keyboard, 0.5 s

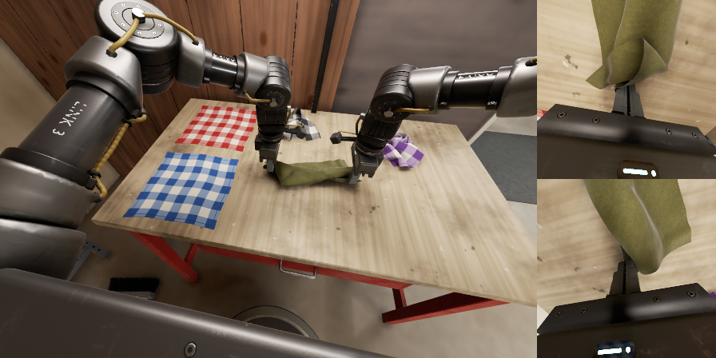R 260 484 401, 0 100 0, 18 0 98, 2. L 7 484 452, 0 100 0, -18 0 -98, 2. Base. Camera 1338, 0 77 64, 100 0 0

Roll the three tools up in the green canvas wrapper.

R> r16 w6 x2 L> r16 w6 x2
